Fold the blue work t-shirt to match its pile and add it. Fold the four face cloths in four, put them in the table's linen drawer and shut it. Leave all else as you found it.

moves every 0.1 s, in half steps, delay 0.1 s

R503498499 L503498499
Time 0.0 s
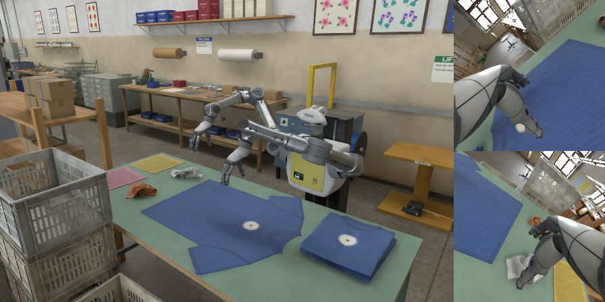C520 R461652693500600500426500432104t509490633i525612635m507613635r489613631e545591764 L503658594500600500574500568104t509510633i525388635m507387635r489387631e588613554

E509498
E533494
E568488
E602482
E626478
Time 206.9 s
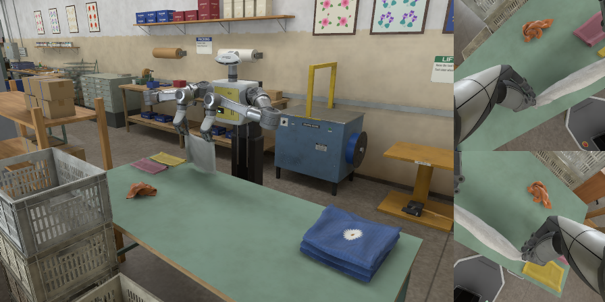C520 R433642728531589534441546434000t517540635i526554636m507555636r489552632e371596791 L473642693531589535559454566000t518452634i524437635m506451634r489448631e555603659

R487542488t505535484 L487542488t503471485
R480536480t505536484 L482536479498500501500t503471485
R476528476498500501500t505536484 L478528474t503471485
R472520471495500504500t505536484 L474522470495500504500t503471485
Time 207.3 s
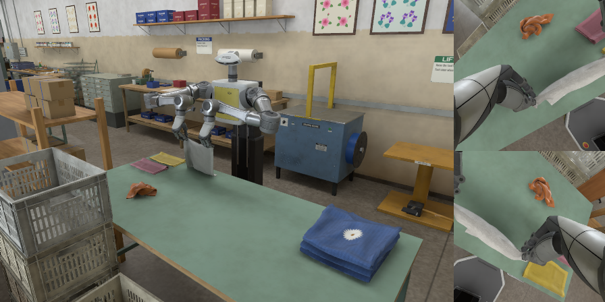C520 R431650725531588535441547434000t517540635i526554636m507555636r489552632e371601792 L471650690531588535558453566000t518452634i524437635m506451634r489448631e554608660

R469516468494500505500t505536484 L471518470494500505500t503471485
R469518468494500505500t505536484 L471516470494500505500t503471485
R472520468495500504500t505536484 L471518470494500505500t503471485
R474522470494500505500t505536483 L472522471494500505500t503471485
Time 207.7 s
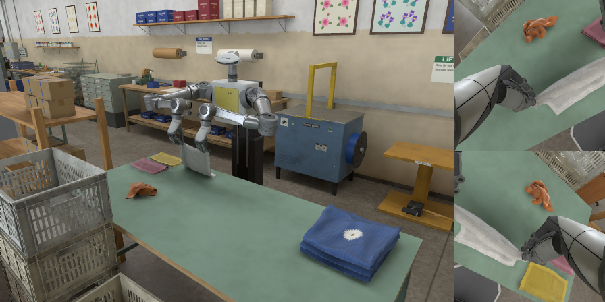C520 R425654718529590533440544433000t517540635i526554636m507555636r489552632e372603791 L465654683529590533560456567000t518452634i524437635m506451634r489448631e551611660

R475526471493500504500t505536483m498489494 L475526471494500505500t503471485
R476530476493500504500t505536483 L478530474494500505500t503471485
R477532477494500505500t505535483 L477532477t503471485
R479532479t505535484 L479534479497498503500t503471485
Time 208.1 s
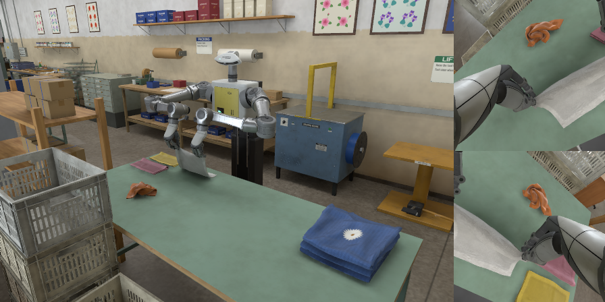C520 R419660711526592530439540431000t517540635i526555636m506554636r489552632e373607790 L459660677526592530561460569000t518452634i524437635m506451634r489448631e549615661

R479534479t505535484 L479534479497500503500t503471485
R482534479t505535484 L482532479t503471485
R484530482t505535484 L484530482498500501500t503471485
R487524488t505535484 L488526486t503471485
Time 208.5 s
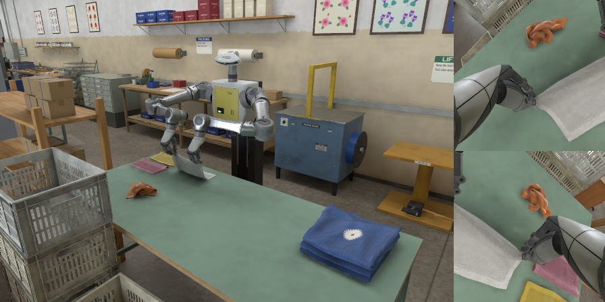C520 R415667706525592529439538431000t517540635i526555636m505554636r489552632e374611789 L455667672525592529562462569000t518452634i524437635m506451634r489448631e547619662

R491520492t505535484 L491520492t503471485
R495514497t505535484 L493512495t503471485
R497508497t505535484 L496508498t503471485
Rt505535484 Lt503471485
